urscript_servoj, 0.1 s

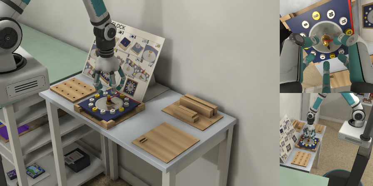R joints -10 38 121 0 20 74, 484 74 110, 0 0 -100, 43 -90 0, 62, tips 0 -40 147, 37 -12 147, 23 31 147, -22 31 147, -37 -12 146. Torso joints 787. Base. Camera -260 -1207 923, 50 71 -49, 81 -58 -1
servoj([-0.1712, 0.6655, 2.1172, -0.0039, 0.3541, 1.2974])
rq_move(156)
set_thumb([0.000, -0.040, 0.147])
set_index([0.037, -0.012, 0.147])
set_middle([0.023, 0.031, 0.147])
set_ring([-0.022, 0.031, 0.147])
set_little([-0.037, -0.012, 0.146])
set_torso([0.787])
set_base([0.000, 0.000, 0.0000])

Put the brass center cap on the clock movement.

servoj([-0.1022, 0.5697, 2.1531, -0.0022, 0.4163, 1.2271])
rq_move(142)
set_thumb([0.000, -0.043, 0.147])
set_index([0.041, -0.013, 0.147])
set_middle([0.025, 0.034, 0.147])
set_ring([-0.026, 0.035, 0.147])
set_little([-0.041, -0.014, 0.147])
set_base([0.000, 0.000, 0.0001])
